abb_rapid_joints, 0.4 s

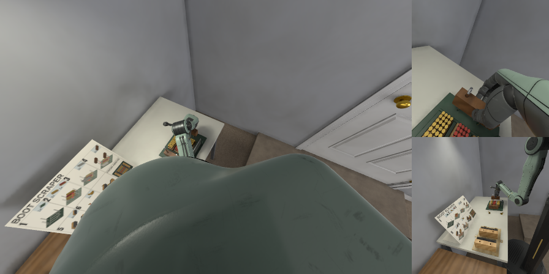R joints 19 1 111 -17 -76 39, 549 -202 109, 14 5 -99, 55 -83 3, 24, tips 19 34 148, 27 77 150, 6 76 149, -17 74 146. Torso joints 724. Base. Camera 84 -35 890, 39 -25 -89, -55 -83 0
MoveAbsJ [19.2,0.6,111.2,-17.2,-75.7,38.6], vmax, fine, tool0;
g_MoveTo 23.7;
Set_thumb [19.2,33.6,148.5];
Set_index [27.5,77.1,150.0];
Set_middle [5.6,75.8,149.5];
Set_ring [-16.8,73.5,145.5];
Set_torso [724.4];
Set_base [0.0,0.0,0.0];

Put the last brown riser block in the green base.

MoveAbsJ [19.3,-0.7,105.3,-17.7,-68.7,41.0], vmax, fine, tool0;
g_MoveTo 8.7;
Set_thumb [19.0,68.6,135.5];
Set_index [26.8,57.8,143.7];
Set_middle [5.4,67.1,145.7];
Set_ring [-16.0,65.9,142.7];
Set_base [0.1,0.0,0.0];
